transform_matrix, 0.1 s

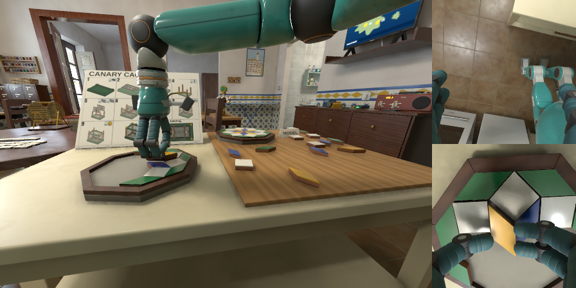R 542 -15 35, 0 1 -100, -93 36 0, 20, tips 0 -20 129, 12 18 131, -12 18 131. L 289 356 268, 0 0 -100, 0 -100 0, 126, tips 0 75 145, 12 -74 147, -12 -74 147. Base. Head -19 16. Camera 182 -30 158, 91 -31 -27, -32 -95 0
right matrix: -0.362 -0.932 0.002 0.542 -0.932 0.362 0.011 -0.015 -0.011 0.002 -1.000 0.035; gripper: 0.020; thumb: 0.000 -0.020 0.129; index: 0.012 0.018 0.131; middle: -0.012 0.018 0.131
left matrix: 1.000 0.000 -0.003 0.289 0.000 -1.000 -0.005 0.356 -0.003 0.005 -1.000 0.268; gripper: 0.126; thumb: 0.000 0.075 0.145; index: 0.012 -0.074 0.147; middle: -0.012 -0.074 0.147
base: 0.000 0.000 0.000
head: -0.325 0.278

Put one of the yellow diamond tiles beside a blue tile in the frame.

right matrix: -0.362 -0.932 0.003 0.542 -0.932 0.362 0.011 -0.015 -0.011 0.002 -1.000 0.028; gripper: 0.005; thumb: 0.000 -0.014 0.127; index: 0.012 0.014 0.129; middle: -0.012 0.014 0.129
head: -0.323 0.278
